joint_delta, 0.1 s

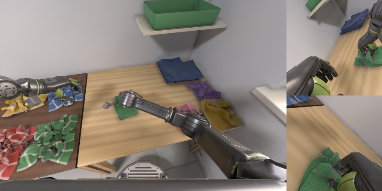R joints 46 1 -71 81 12 -72 53, 490 117 800, 4 0 -100, 94 33 4, 6, tips 17 42 121, 20 63 125, 4 62 125, -13 57 122, -28 57 109. L joints 134 91 -143 118 -87 35 169, 434 335 971, 17 -11 -98, -82 53 -20, 40, tips 15 -19 125, 21 -74 126, 4 -74 125, -13 -74 122, -28 -76 109. Torso joints 431. Base. Head 0 52. Camera 97 3 1393, 62 0 -79, 0 -100 0

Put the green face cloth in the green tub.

R507502507517507480496494t501518491i500483494m500492496r500499499l500501500 L500501500501499501500500t500500500m500500500l500500500 B500500500
